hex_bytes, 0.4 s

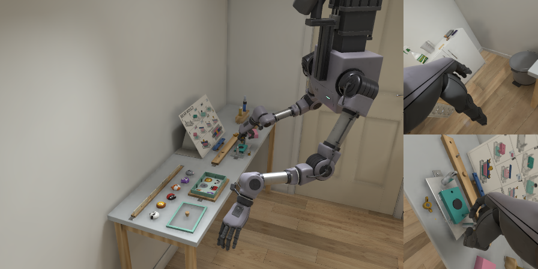R 269 988 1984, 17 93 32, -99 16 6, 11, tips 15 28 109, 23 65 109, 5 43 74, -11 40 66, -27 38 59. L 96 931 1041, -2 100 0, 66 1 75, 96, tips 15 12 123, 26 -105 124, 5 -106 125, -16 -106 122, -40 -102 103. Base. Camera 1048, -1 43 90, 100 2 0

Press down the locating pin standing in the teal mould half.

8237F085E8437FA7F6E31800800800800800800800800800800800800800800800800800800800800800000800800800800800800800800800800800800800800800800800800
